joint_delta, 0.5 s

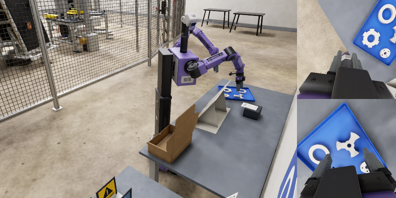R joints 119 3 34 77 -35 -64 113, 593 -104 866, 13 -15 -98, -72 -69 1, 90. L joints 148 29 34 123 -54 -55 83, 463 151 955, 26 1 -97, 3 -100 0, 30. Torso joints 714. Base. Camera -565 -1747 1733, 15 87 -47, 98 -17 0

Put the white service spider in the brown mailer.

R468489487474488524505500 L500501500499501499499500 B500500500
